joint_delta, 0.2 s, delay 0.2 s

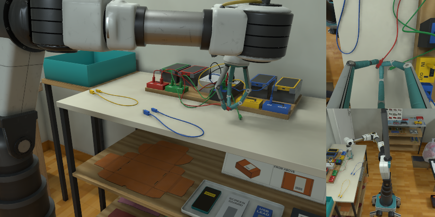R joints 89 68 -83 106 93 -92 69, 549 -385 54, -6 8 -100, 86 -50 -9, 9, tips 0 -12 198, 3 8 196, -8 8 196. Torso joints 273. Base. Camera -333 -700 403, 78 51 -36, 55 -84 0

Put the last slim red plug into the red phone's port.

R501503501505501498502491t500514496i493488495m506493497 B549500500
